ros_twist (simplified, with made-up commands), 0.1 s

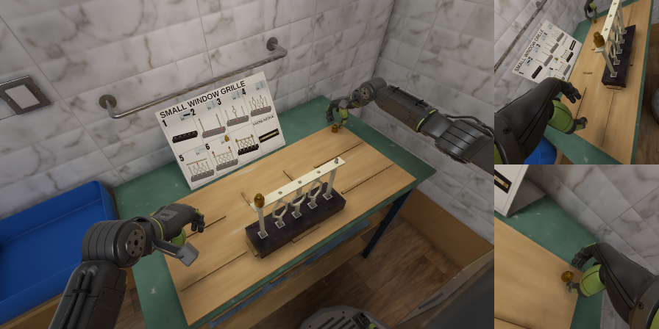R 681 -387 59, 0 0 -100, 100 0 0, 39, tips 14 20 125, 24 74 126, 6 74 126, -10 40 66, -22 39 59. L 435 295 211, -1 -1 -100, -70 71 0, 40, tips 15 -19 124, 24 -75 125, 6 -74 125, -10 -40 66, -22 -39 59. Base. Camera 132 265 731, 61 -27 -74, -49 -87 -10

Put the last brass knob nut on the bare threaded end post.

right_twist: {linear: {x: 0.003, y: 0.000, z: -0.063}, angular: {x: -0.05, y: -0.06, z: 0.00}}
right_gripper: {position: 0.039}
right_thumb: {thumb_x: 0.000, thumb_y: 0.000, thumb_z: 0.000}
right_index: {index_x: 0.000, index_y: 0.000, index_z: 0.000}
right_middle: {middle_x: 0.000, middle_y: 0.000, middle_z: 0.000}
right_ring: {ring_x: 0.000, ring_y: 0.000, ring_z: 0.000}
right_little: {little_x: 0.000, little_y: 0.000, little_z: 0.000}
left_twist: {linear: {x: 0.000, y: 0.000, z: 0.000}, angular: {x: 0.00, y: 0.00, z: 0.00}}
left_gripper: {position: 0.040}
left_thumb: {thumb_x: 0.000, thumb_y: 0.000, thumb_z: 0.000}
left_index: {index_x: 0.000, index_y: 0.000, index_z: 0.000}
left_middle: {middle_x: 0.000, middle_y: 0.000, middle_z: 0.000}
left_ring: {ring_x: 0.000, ring_y: 0.000, ring_z: 0.000}
left_little: {little_x: 0.000, little_y: 0.000, little_z: 0.000}
cmd_vel: {linear: {x: 0.000, y: 0.000}, angular: {z: 0.00}}
